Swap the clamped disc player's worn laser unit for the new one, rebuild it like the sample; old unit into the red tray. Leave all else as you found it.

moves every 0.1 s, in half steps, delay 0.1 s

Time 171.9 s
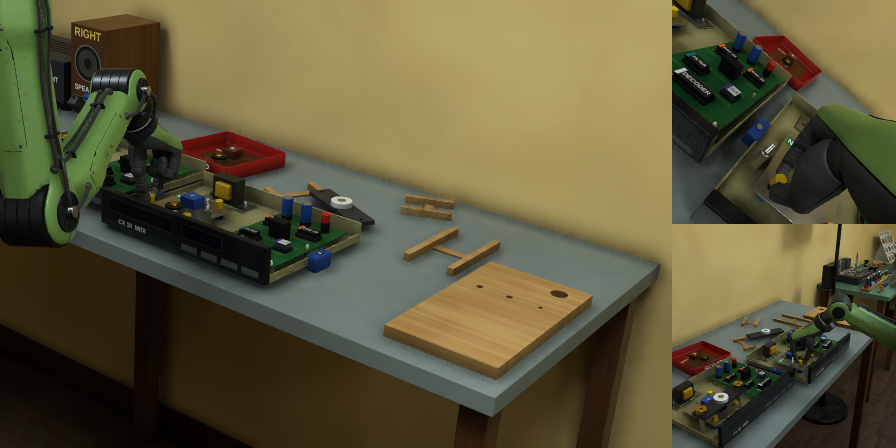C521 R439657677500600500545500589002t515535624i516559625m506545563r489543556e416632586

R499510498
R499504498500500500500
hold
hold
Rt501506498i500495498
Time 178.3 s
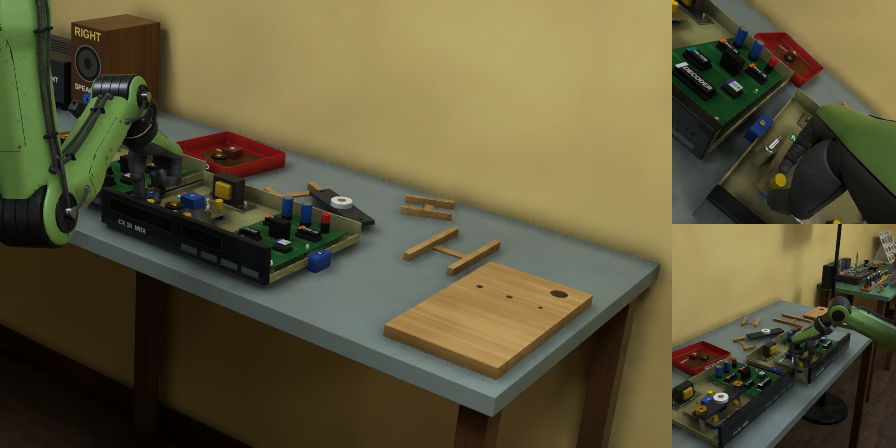C521 R439659677500600500546500589010t515529624i515565625m506543574r490540566e416632586

Rt500505500i500496500
Rt500505500i501495500
Rt500504500i501495500
Rt500502499i500498499
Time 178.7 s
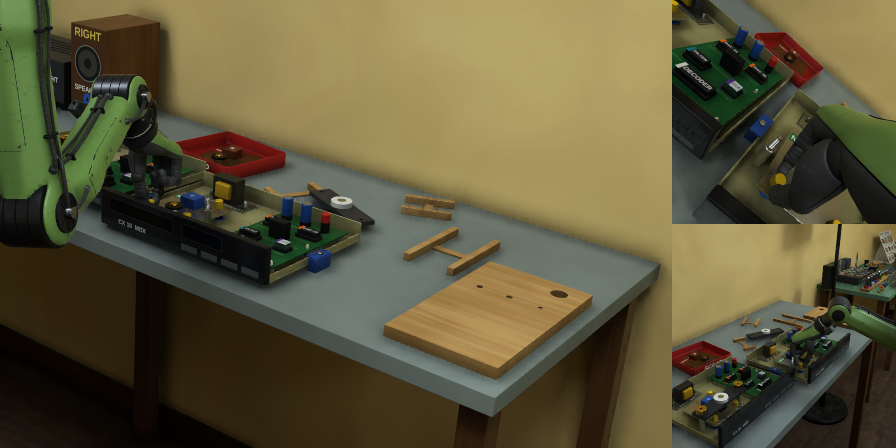C521 R439659677500600500546500589003t515534625i516561626m506543574r490540566e416632586

Rt501506498i501494498m500500498r500500498
Rt501511496i501490496m500500497r500500497
Ri502489496m500500497r500500497
R498498501t501511496m500500497r500500497
R498496501m500500497r500500497
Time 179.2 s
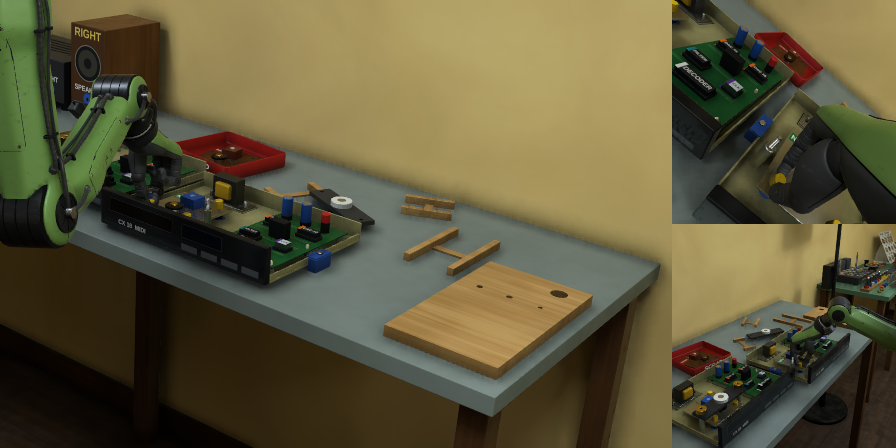C521 R439659677500600500546500589001t515536624i516559625m506544571r490540563e416632586

R498494501m500500497r500500497
R500494500m500500497r500500497
R500494500
R498494501m500500497r500501497
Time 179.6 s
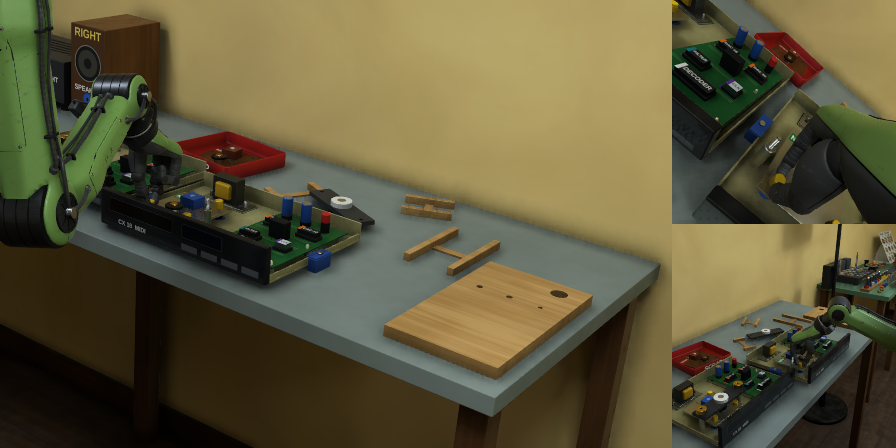C521 R439659677500600500546500589001t515535624i516559625m506544568r490540559e416632586

hold
Rm500500497
Rt501509498i501492498r500501499
Rt500503499i500497499m500500501r500500501
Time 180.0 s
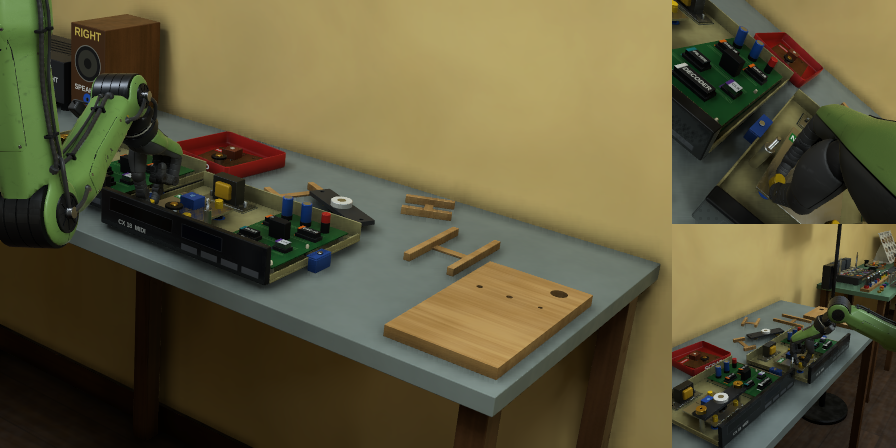C521 R439659677500600500546500589001t515535624i516559625m506544564r490541557e416632586

Rt500499500i500501500
Rt500498500i500502500
Rt500497500i500504500
hold
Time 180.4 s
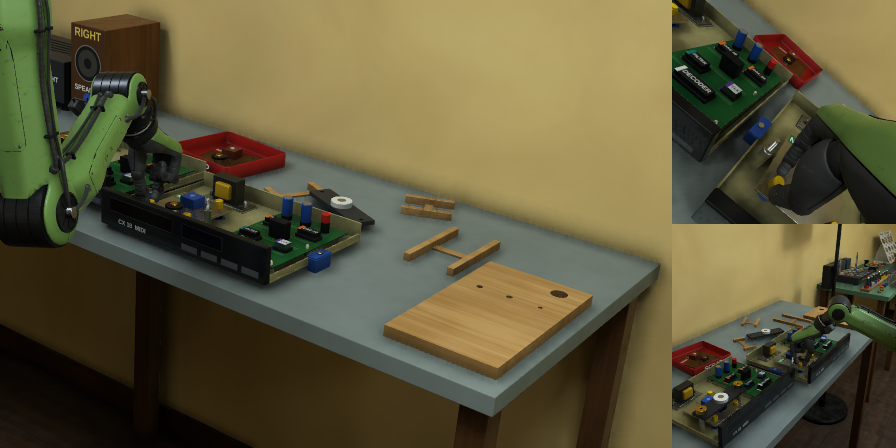C521 R438658677500600500546500589004t515533624i516561625m506544566r490541558e416632586

Rt500497500m500500502r500499502
Rm500500505r500499505
R500500500t500498500i499501500m500500505r500499506
R500490500m500500505r500500505
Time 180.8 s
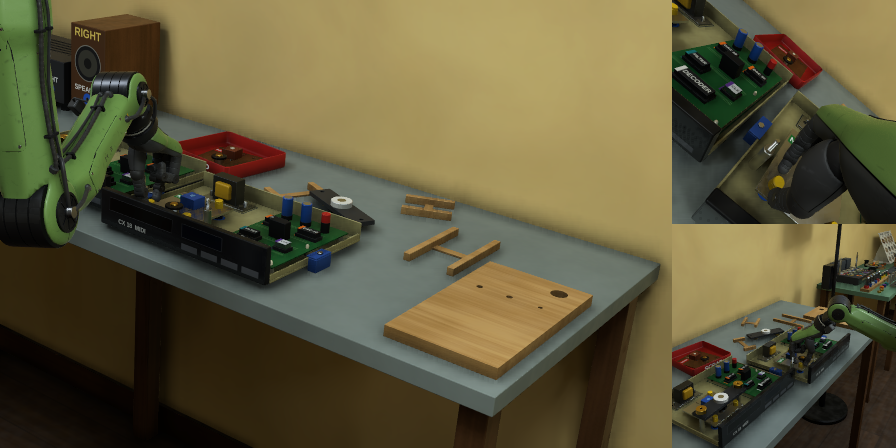C521 R438658677500600500546500589009t515530624i516564625m506544569r490540561e416632586

R500480500m500499503r500500503
R500468500m500500502r500500502
R500460500499500498500m500500502
R500462500
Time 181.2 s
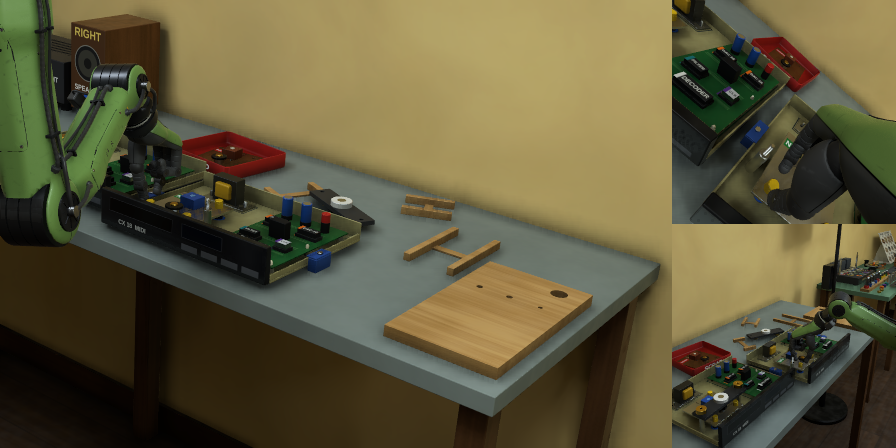C521 R438653677500600500546500589010t515529624i515565625m507543573r490540565e417632589

R500468500
R500470500
R500474500500500500500
R500484500
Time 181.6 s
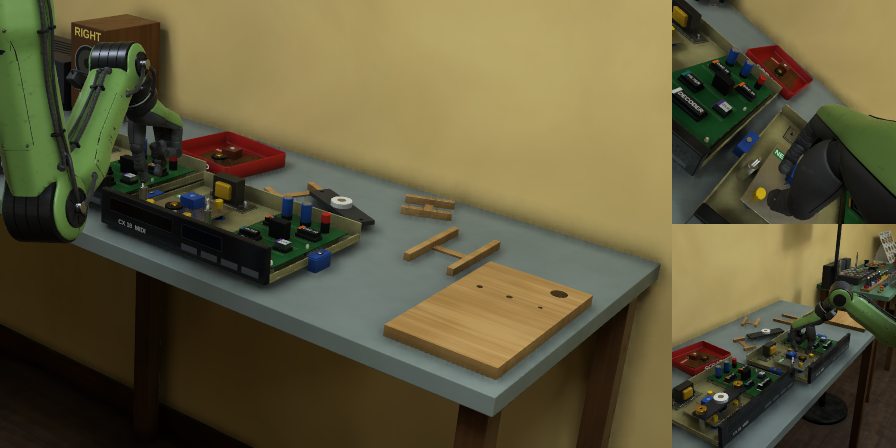C521 R438646677501600500546500589010t515529624i515565625m507543574r490540566e418632592

hold
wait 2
Rt500499501i500502501
Rt500490502i500512503m499501512
Rt500476502i502525502m498515535
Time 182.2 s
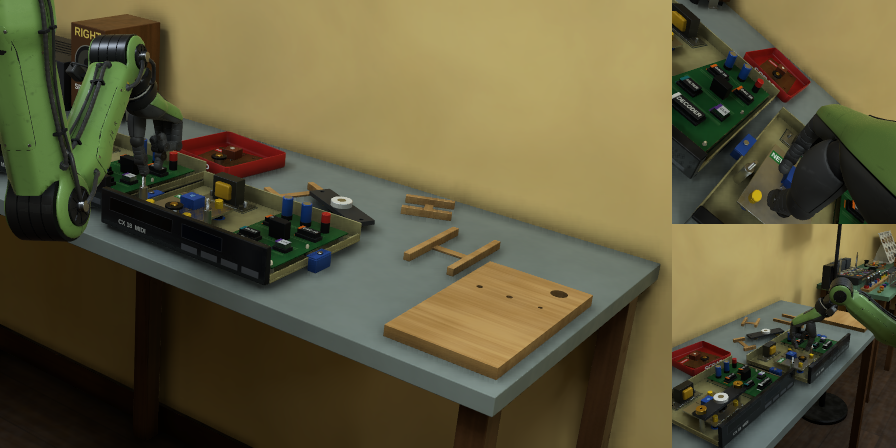C521 R438644677501600500546500589011t515529625i515566626m507543574r490540566e418632592

Rt500466499i506532499m498542547
Rt501469496i505527496m499553536
Ri506516496m502546514
Ri504506498m502526502
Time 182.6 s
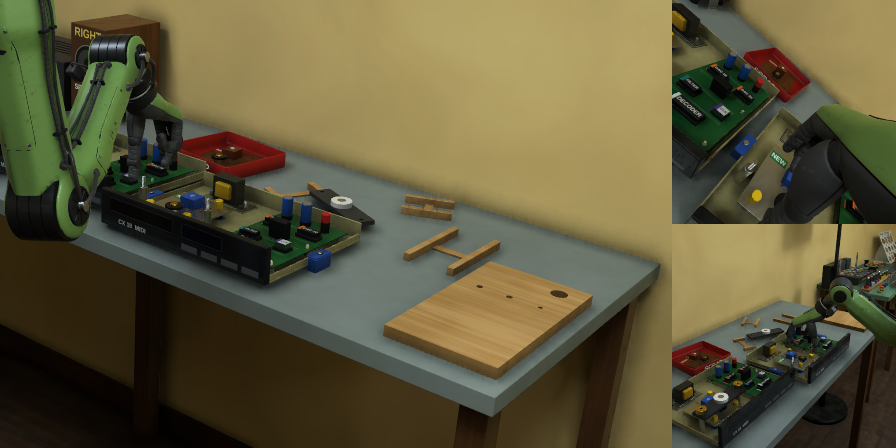C521 R438645677501600500546500589087t515493624i520601626m504589626r490540566e418632592

hold
hold
hold
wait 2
R520500507500508500500t500509502i500499500m500497500
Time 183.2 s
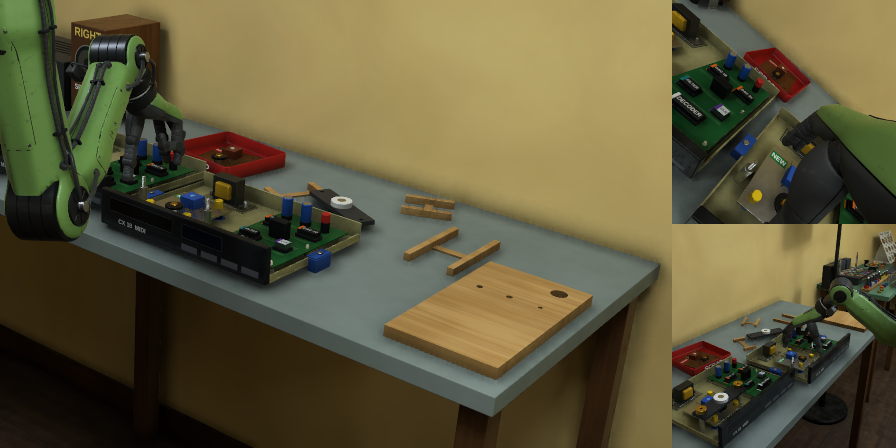C521 R438645677501600500546500589096t515488623i523602625m506606626r490540566e418632592

R546500515500518500500t500518502i500490500m500489500
R569500523500526500500m500489500
R584500530500532500500t499512500i501494499m500489500
R594498532500536500500t499504500i501492499m500489500
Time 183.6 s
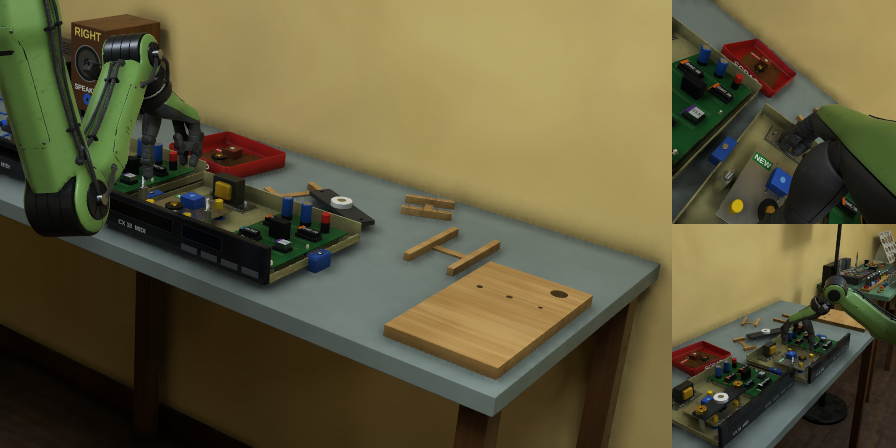C521 R447645680501600499556500583077t516503625i523593626m506597626r490540566e426630595

R597498533502536499500t500502500i500501500m500498500
R598498532502532499500t501510500i499497500m500498500r500500499
R597498530500530500500t500503500i500497500m500497500r500500501
R597498530500528500500t500501500i500497500m500495500r500500501
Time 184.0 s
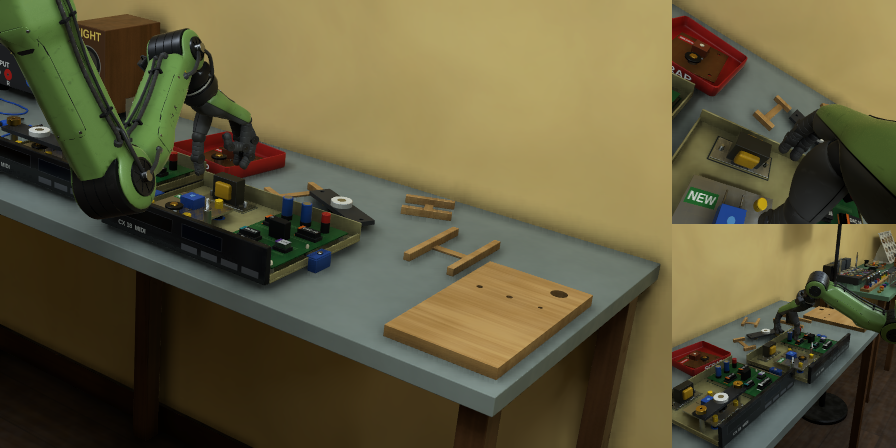C521 R468645688500600499576500565066t515509625i524590626m506590626r490540566e439625604

R598498532502526499500i500496500m500495500
R597498530502524499500t500507499m500497499r500500499
R597498530502520499500t501519498i499492500m500493499r500500497
R597500530502516499500t500502500i500499500m500498500r500500499
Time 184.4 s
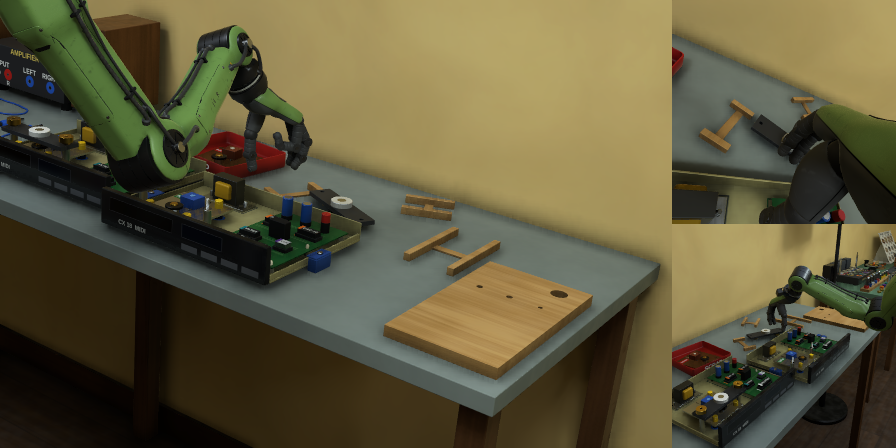C521 R491645696500600499588501547054t515515624i523584626m506583625r490540566e450616617

R594502530502512499500t500492500m500501500r500500501
R582512526500508500500
R567524520
R540534510502498499500
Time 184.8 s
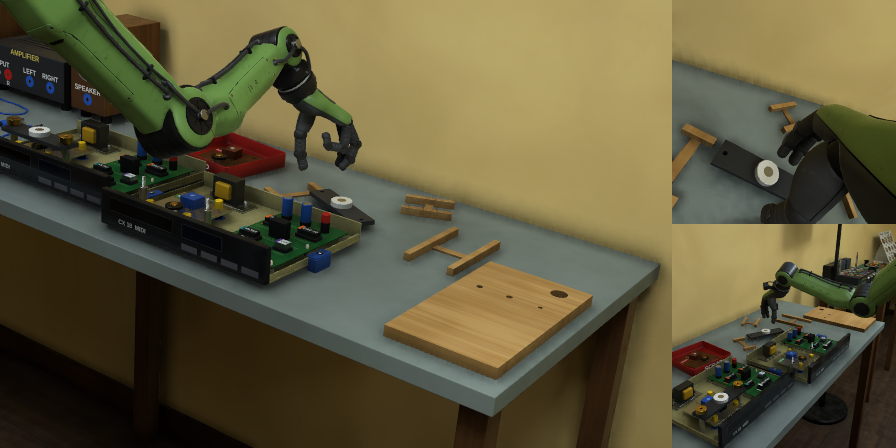C521 R511647703499600499592501539056t515512624i523583626m506583625r490540566e456607628

R517536502502496499500
R502524499502496499500
hold
hold
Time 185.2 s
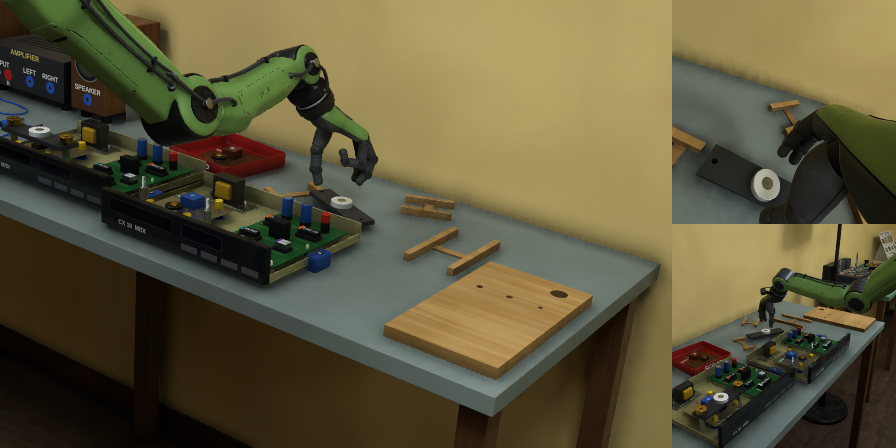C521 R514653703500600500592500540057t515511624i523583626m506583625r490540566e455607628

R500500500
hold
R503502500
R508522504500496500500
R512542506500494500500
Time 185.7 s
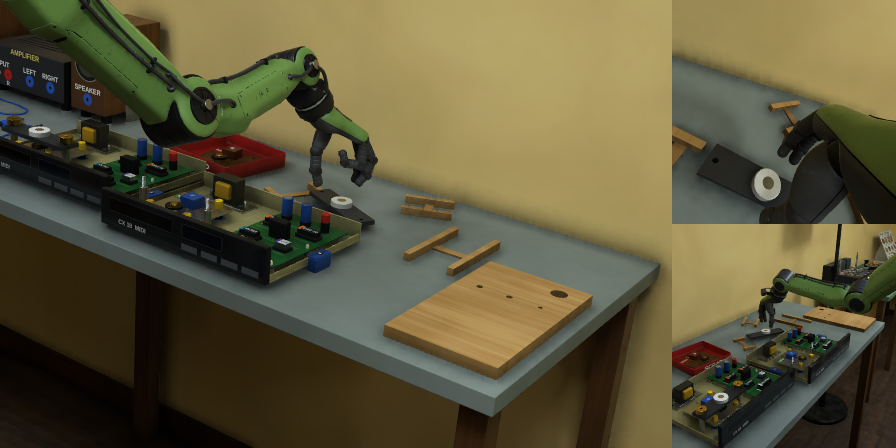C521 R515653704500600500591500541057t515511624i523583626m506583625r490540566e455607629

R511544504500494500500
R507536502500494500500
R501528502
R500520500500498500500
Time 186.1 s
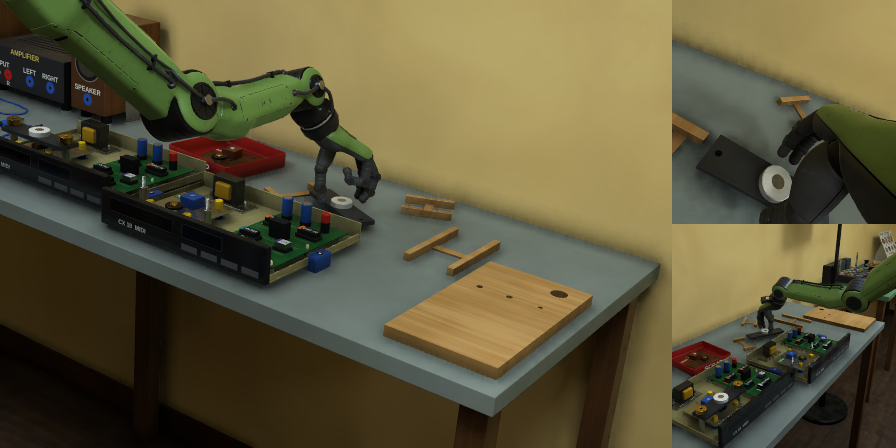C521 R517662704500600500590500545057t515511624i523583626m506583625r490540566e455606631

R500510500
hold
R500500500
hold
Rt500505500i500496499m500496500
Rt500513500i500489499m500488500
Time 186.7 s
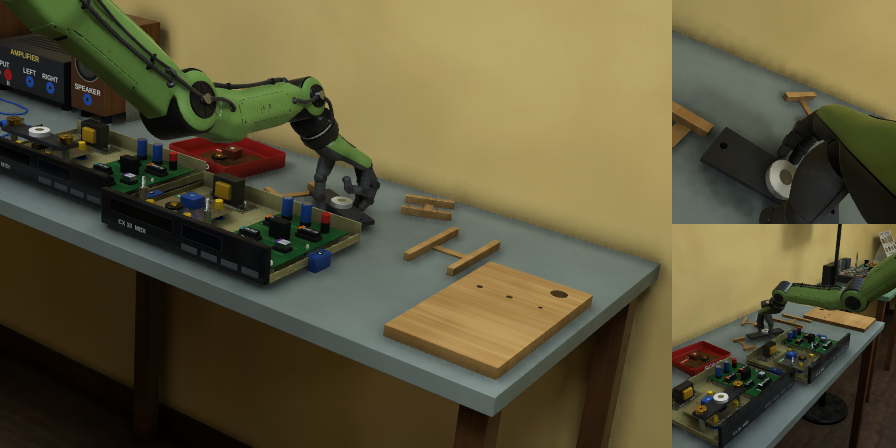C521 R517665705500600500589501545057t515511624i523583626m506583625r490540566e455606632

Ri500488500m500488500
Rt500503500i500499500m500499500
Rt500509499i500498500m500498499r500500498
Rt501519496i499493499m500493498r500500497
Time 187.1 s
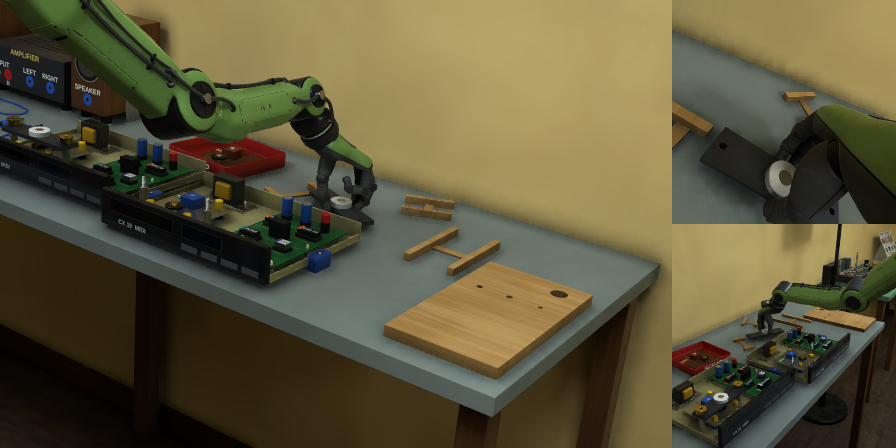C521 R517665704500600500589500545040t515519624i524574625m506574625r490540566e455606632

R500498500t502523494i499489498m500489497r500500497
R500490500r500500497
R500478500500500497500t502523494i499485497m499486496r500500497
R498462501r500500497
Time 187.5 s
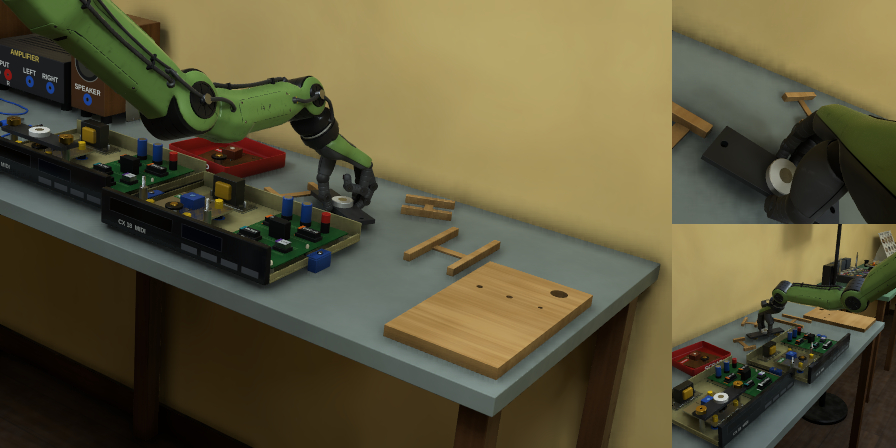C521 R517664704500600500589500545037t516523624i523574625m506575625r490540562e455606632

R494448499498498497500i499486497r500500497
R484434495496496495500t502524493m500487496r500501497
R469426488495494494500
R446440478495490494500
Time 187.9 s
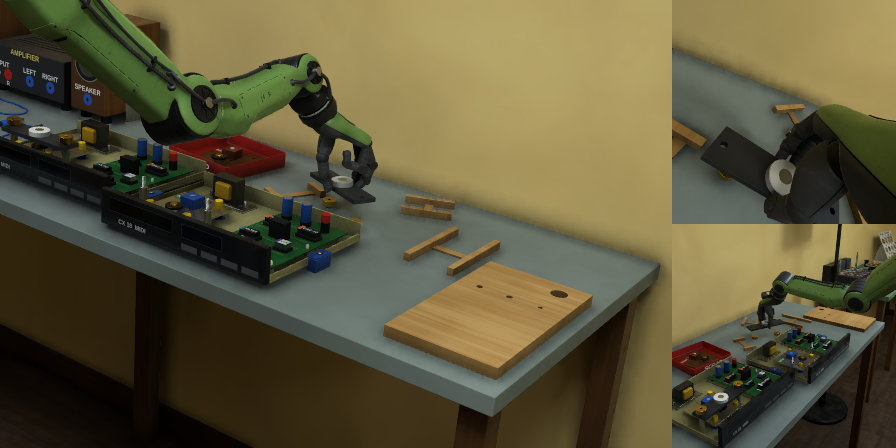C521 R515653704503600498588498547036t515522624i524573625m506574625r490541558e456607628

R427466469495486494500r500501498
R418486466496486495500
R415496466498484497500
R412502466499484498500
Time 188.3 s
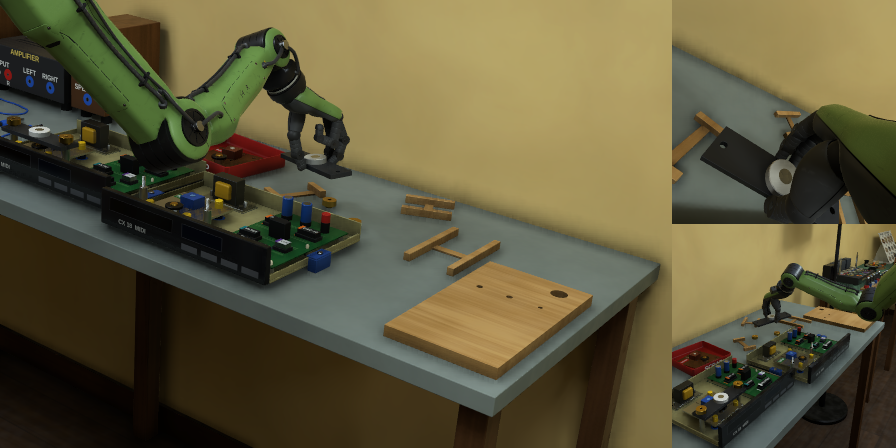C521 R499644697509600496583495556036t515522624i524573625m506574625r490542556e452616614

R412502466498484501500
R414502464500484503500
R414502464500484503500
R414502464501484504500
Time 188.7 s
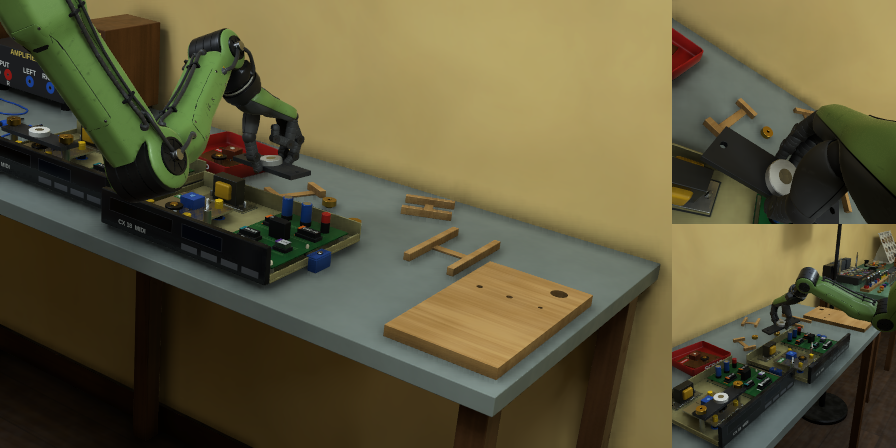C521 R481644688510599497575494565036t515522624i524573625m506574625r490542556e445622603

R413500467499484506500
R415500466500484507500
R418500466500486507500
R425504469500486507500
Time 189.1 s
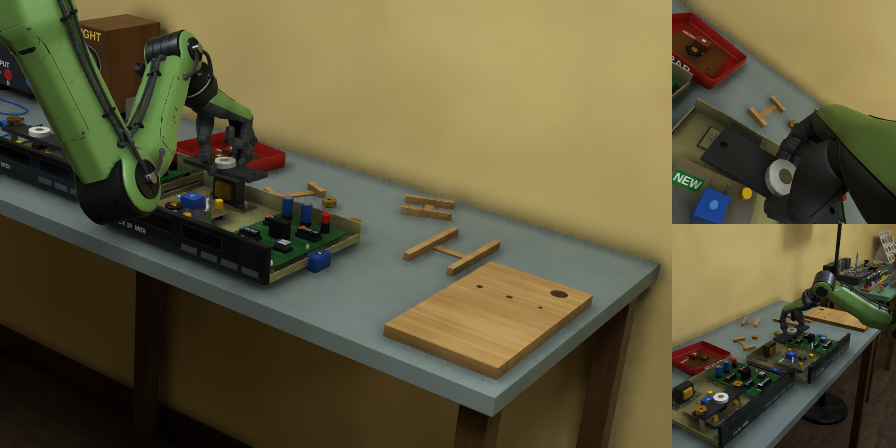C521 R463644680507600499567496574036t515522624i524573625m506574625r490542556e437627594

R437506475500488507500
R454510482499492506500
R466514488499494506500
R480518493
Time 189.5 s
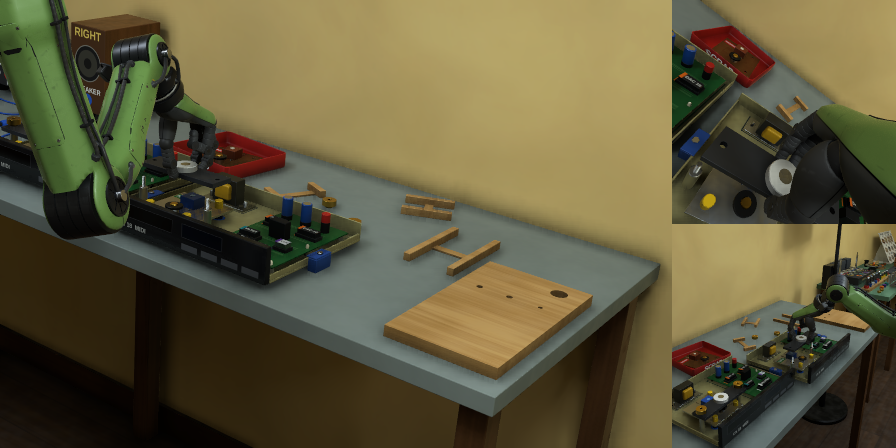C521 R451645675502600499562499579036t515522624i524573625m506574625r490542556e429629589

R490518497500498503500
hold
R498504501
hold
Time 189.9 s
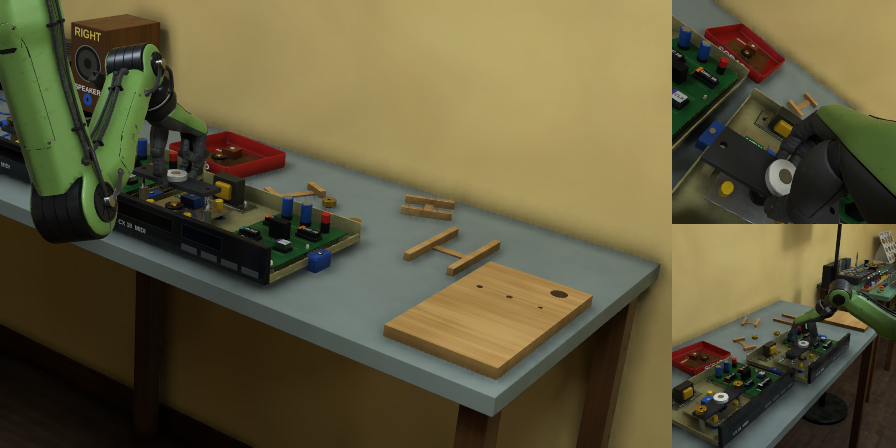C521 R449648674501600499560500580036t515522624i524573625m506574625r490542556e428630588

R500500500
hold
R500502500497498500500
R500504500494498499500
R500506500
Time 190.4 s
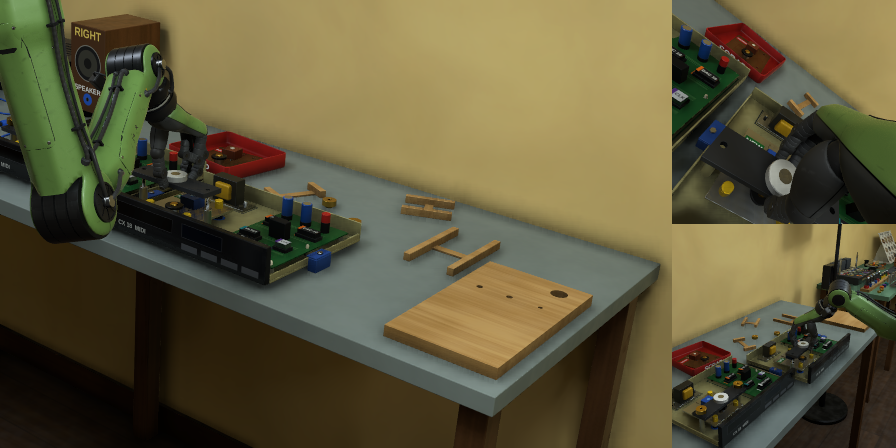C521 R449648674501600498560501580036t515522624i524573625m506574625r490542556e428630588

R500508500
R500512500500500500500
R500512500
R500512500500500500500
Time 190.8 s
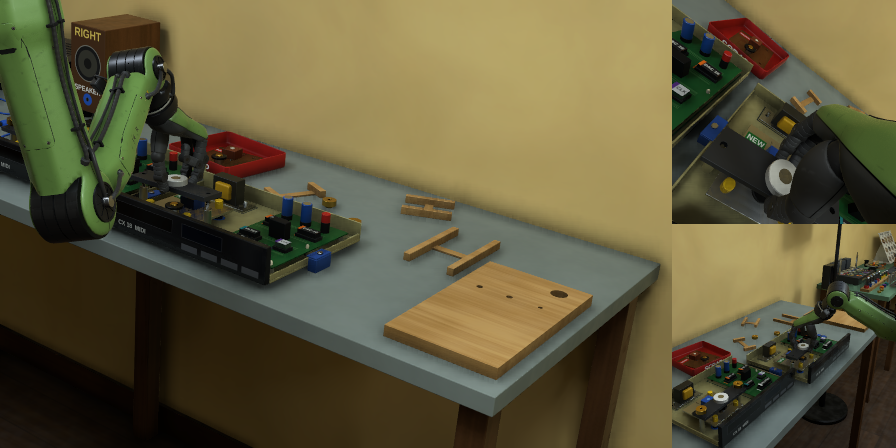C521 R449651674501600497560502580036t515522624i524573625m506574625r490542556e427630588

R499514498
R497514500
R498512501500500500500
R500506500500500500500
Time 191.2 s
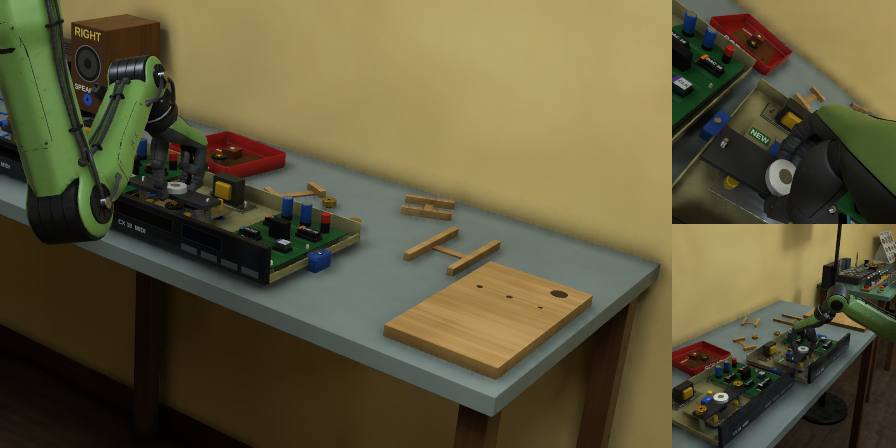C521 R449654674500600497559503581036t516522624i524573625m506574625r490542556e426630587

R500502500
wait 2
Rt501513498i499493499m500494499
Rt500499500i500499500m500499500
Rt500499500i500502500m500501500
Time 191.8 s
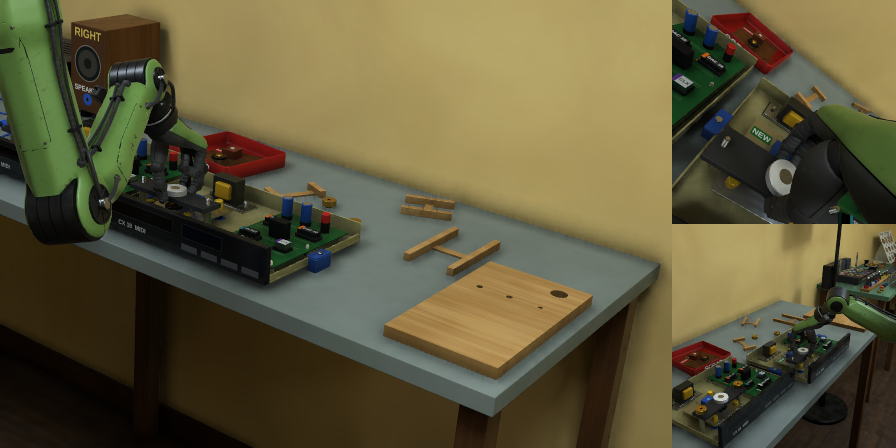C521 R449654674500600497559503581037t515521624i524573625m506574625r490542556e426630587

Rt500498500i500503500m500503500
Rt500497500i500504500m500504500
Rt500492500i500507500m500507500r500499502
Rt500493500i500505500m500505500r500499505
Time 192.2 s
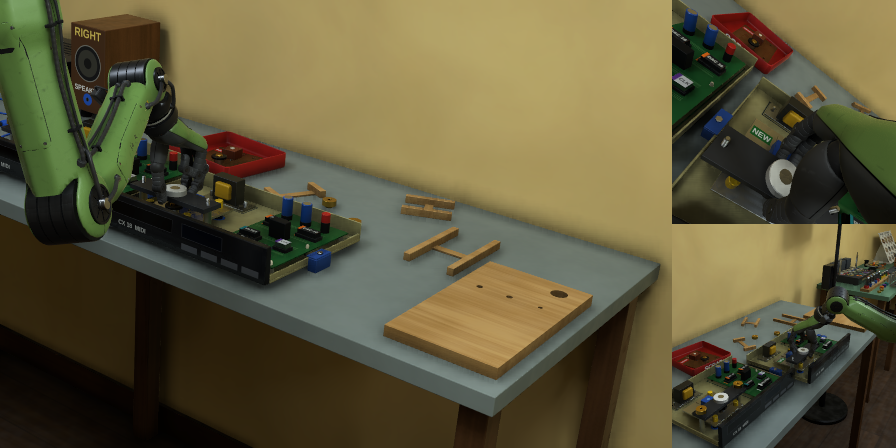C521 R449654674500600497559503581045t515518624i524577625m506578625r490542556e426630587

Rm500502500r500498506
Rr500499506
Rr500500505
R500494500
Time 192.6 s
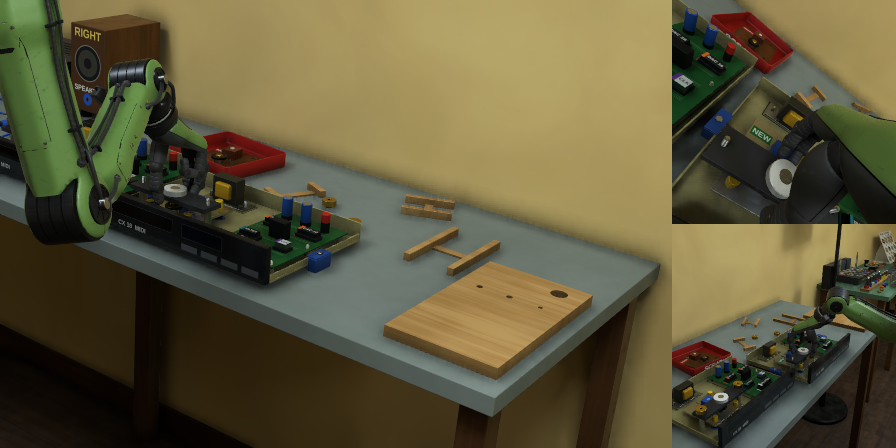C521 R449654674500600497559503581054t515512624i524581625m506581625r490540563e426630587

R500486500r500500502
R500474500
R498462501499500498500
R498462501499500498500
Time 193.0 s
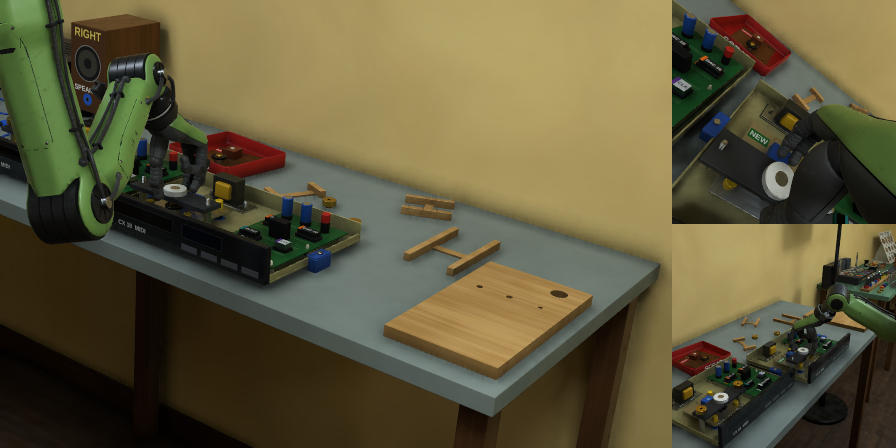C521 R449650674501600497560502580054t515512624i524581625m506581625r490540566e427630589

R500470500500500497500
R500482500
R500492500
hold
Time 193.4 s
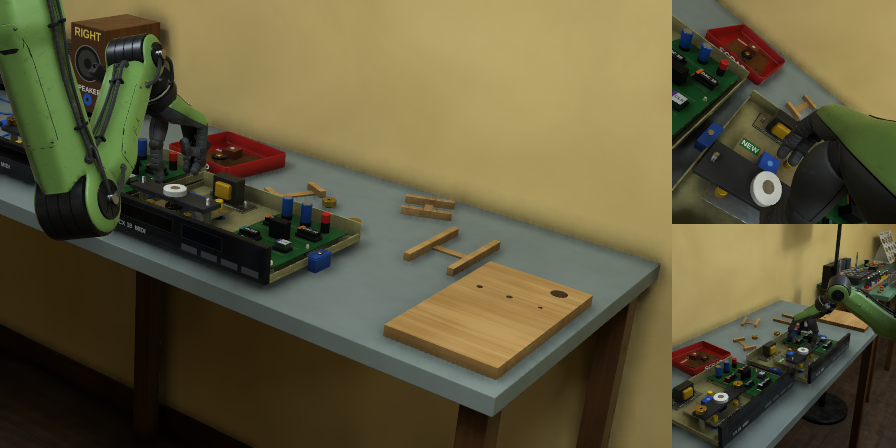C521 R449645674502600497559501580054t515512624i524581625m506581625r490540566e428630591

hold
Ri500501500
Rt499495501i498507501m499490497
Rt499486501i495516501m499471479
Rt500480499i494520499m500465460
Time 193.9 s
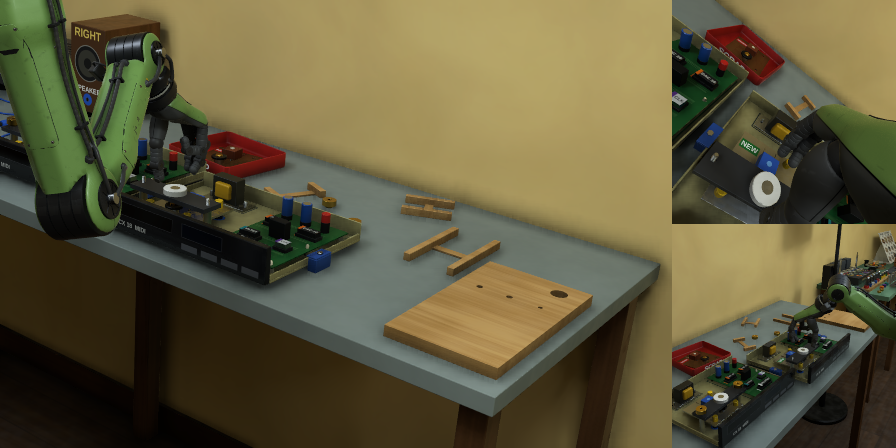C521 R449644674502600497559502580058t515506626i522590627m506567619r490540566e429630591

Rt501482497i494516497m500476457
Rm500492475
Rt500495499m501498491
Rm501500495
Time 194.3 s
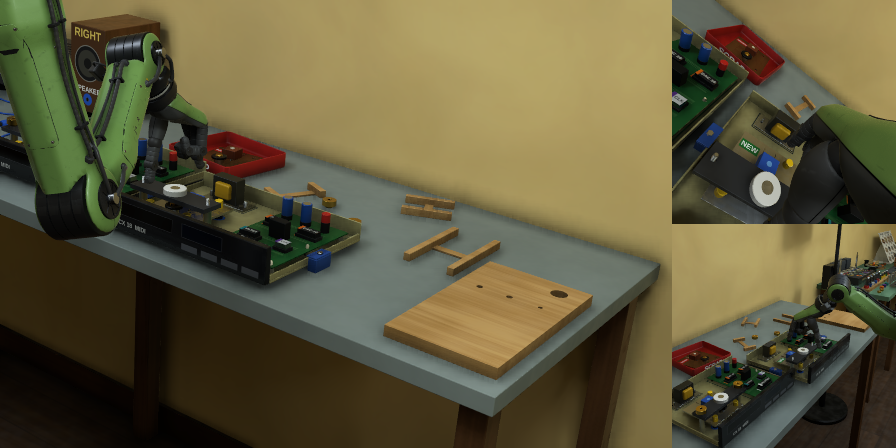C521 R449644674502600497559502580071t515488623i516605624m506543578r490540566e429630591

hold
hold
hold
R521500504500510500500t500508501i499492501
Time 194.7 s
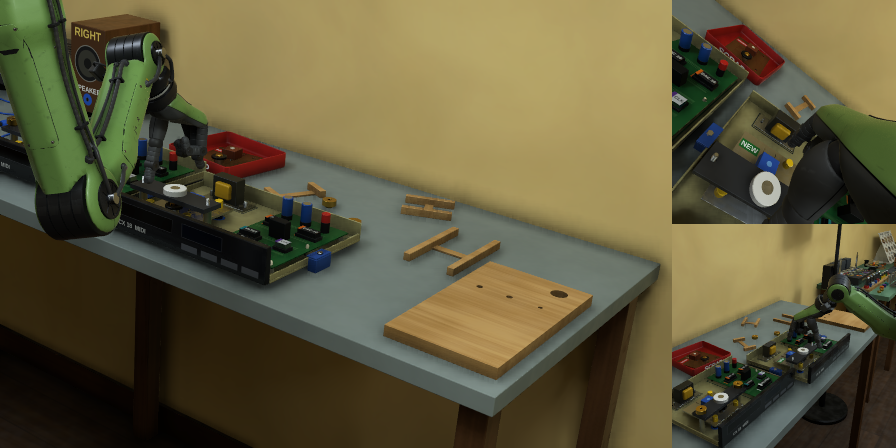C521 R449644674502600497559502580071t515488623i516605624m507544574r490540566e429630591

R540500510500518500500t500512501i499488501
R547500513500520500500t500515501i500488501
R546500511500520500500t500513500i500493499
R546498511500520500500t500513500i500492499
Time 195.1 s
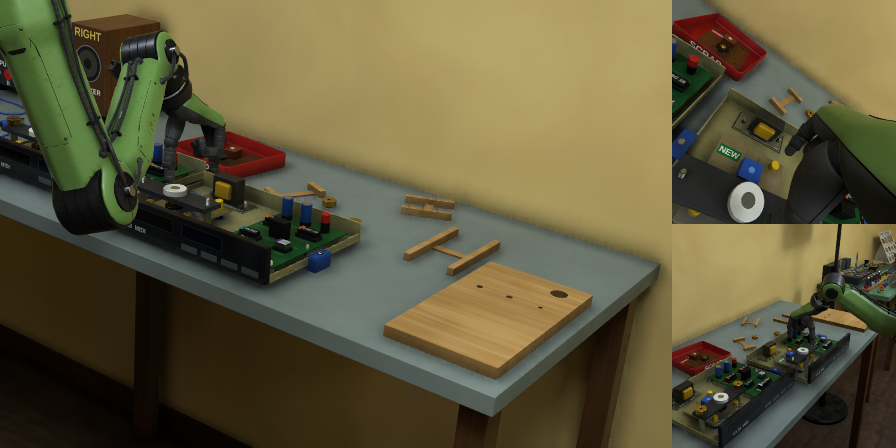C521 R457645676501600496569502572051t515502624i515591626m507544574r490540566e433628593

R548498511502522499500t500513500i500490500
R566498516502528499500t500512500i500489500
R584500520502534499500t500510500i500488500
R593500521502534499500t500498500i500499500
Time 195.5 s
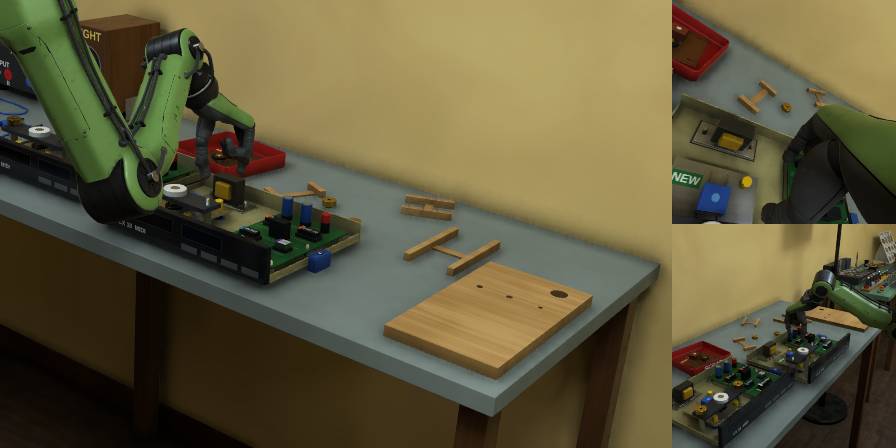C521 R472645680500600497584502555027t515519624i515577626m507544574r490540566e443624600

R594498520502532499500t501506499i501492499m500500499r500500499
R593498521502530499500t500501500i500496500m499500500r500500501
R593498521502528499500t500503500i500495500m500500501r500500501
R594498520502524499500t500503500i500496500m500500501
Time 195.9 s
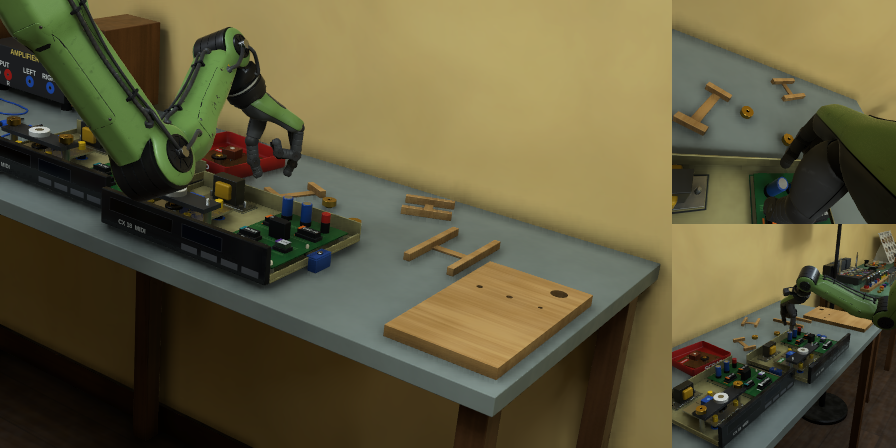C521 R492645686499600498594501534022t515521624i515572625m506543574r490540566e452617609

R593498521503520498500t501516497i502485496m500500498r500500497
R593502521503516498500t500503499i500496499m499500500r500500499
R589508519502510499500t499497501i499505501m500500501
R572524514r500500502
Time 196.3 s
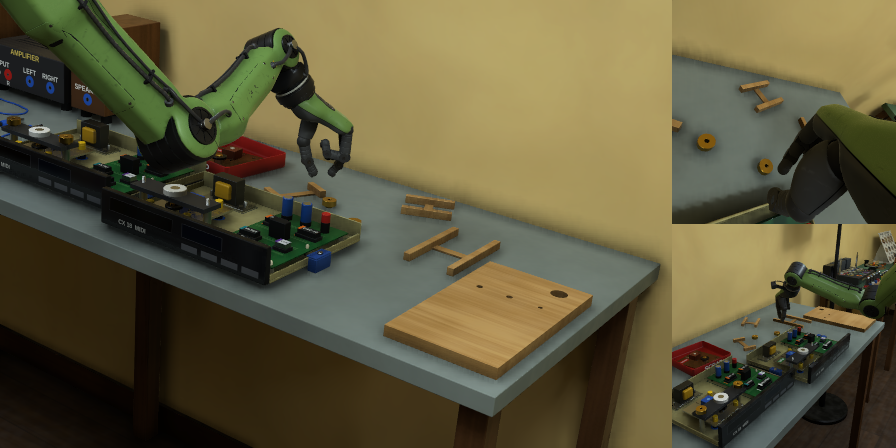C521 R510645690499600499597501523010t516528623i516564624m506543573r490540565e457612616

R553538508502498499500r500500501
R528544504502494499500t500499500
R508538501502492499500
R500524497
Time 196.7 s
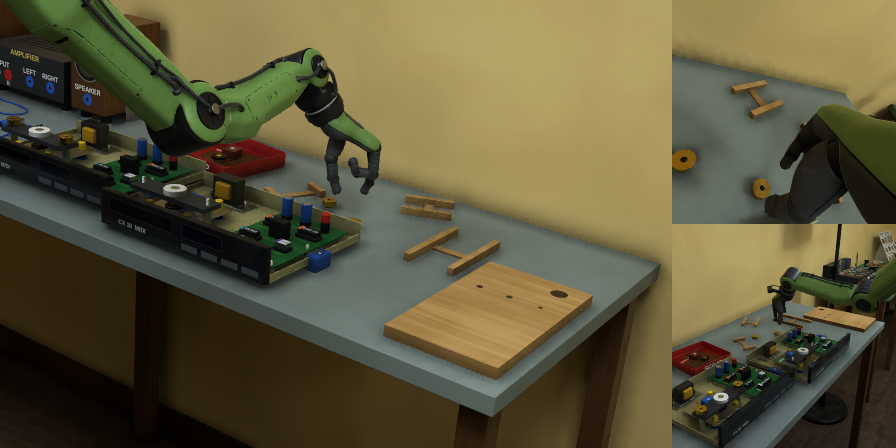C521 R520654692499600500597501525019t515523624i515571625m506544575r490540566e459608622

hold
hold
hold
R507520502500496500500
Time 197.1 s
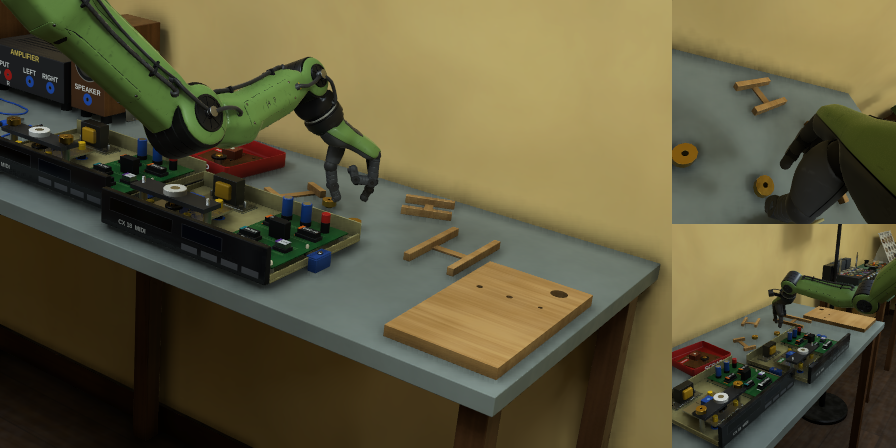C521 R520655692500600500597500525019t515523624i515571625m506544575r490540566e458608621

R514542505500492500500
R511546504500492500500
R506538501500494500500
R502528499502496499500
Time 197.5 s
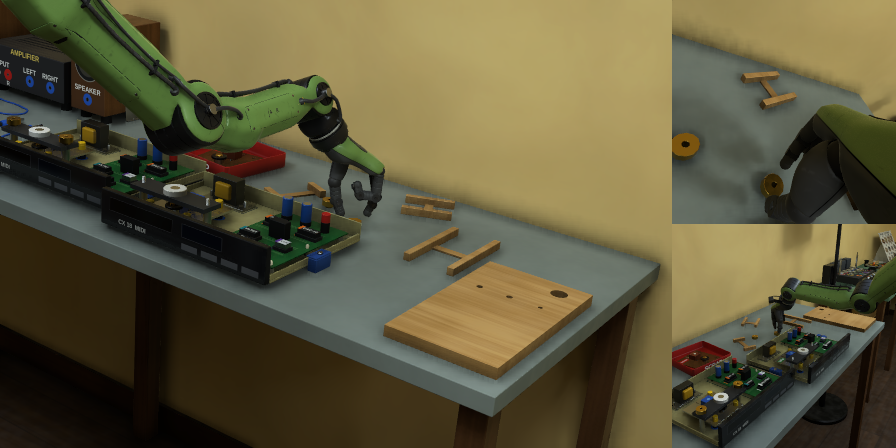C521 R522664693500600500595500530019t515523624i515571626m506544575r490540566e458608623

R500520500502496499500
hold
R500502500
hold
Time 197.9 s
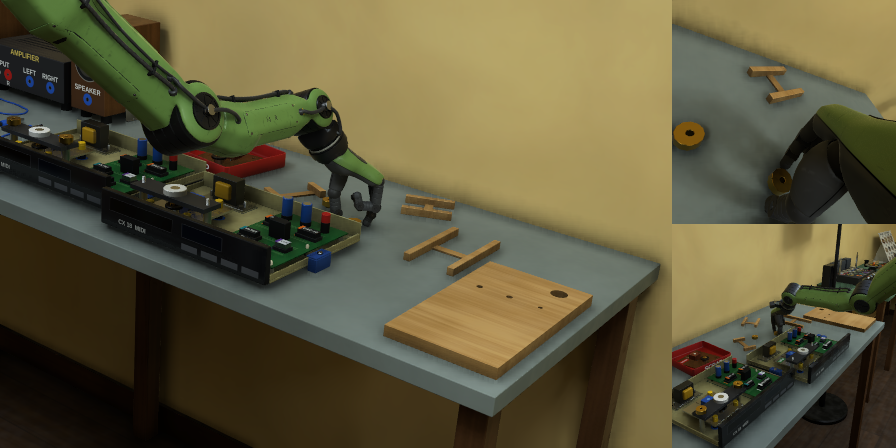C521 R522667693500600500595500532019t515523624i515571626m506544575r490540566e457608624

hold
Rt500504500i500495500
Rt500505500
Rt500505500i500494500
Rt500504500i500494500
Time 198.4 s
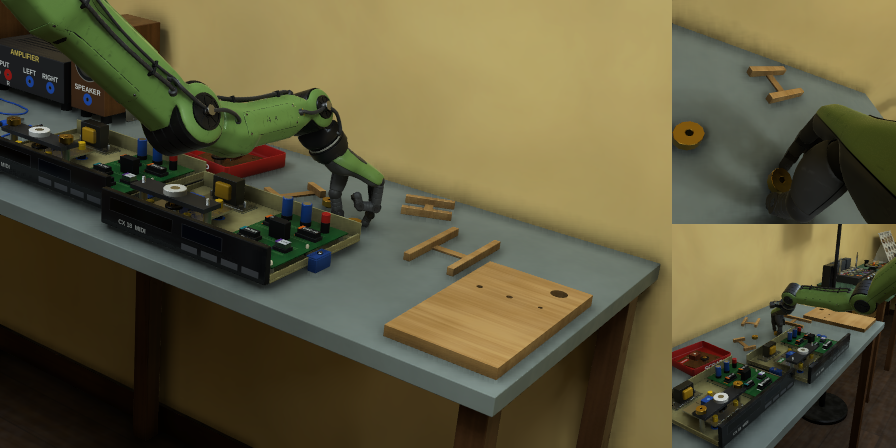C521 R522667693500600500595500532013t515527624i515566626m506543575r490540566e457608623

Rt500504500
Rt500503499i500496499
Rt501509497i502491497m500500498r500500498
Rt501515495i502485494m500500497r500500497
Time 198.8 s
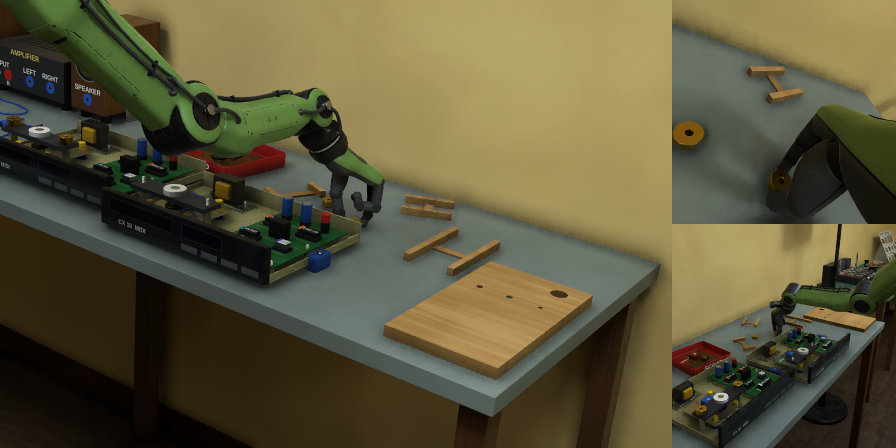C521 R522667692500600500595500532011t515528624i515564626m506543575r490540566e457608623

R498498501t501517495i502484494m500500497r500500497
R498490501t501517495m500500497r500500497
R498480501499500498500m500500497r500500497
R500464500498500497500m500500497r500500497
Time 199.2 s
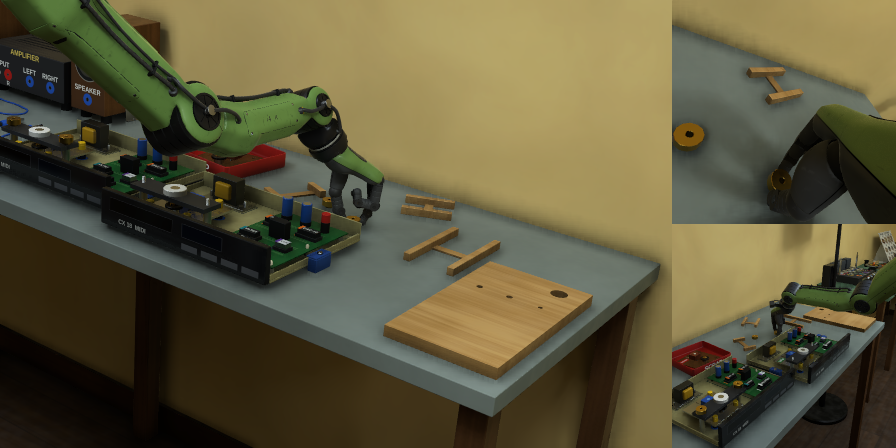C521 R522665693501600500595499532009t515529624i515563625m507544570r490540561e457608623

R497450500m500500497r500500497
R490434497498502497500
R480422493496502495500m500500497r500501497
R458428481498502497500
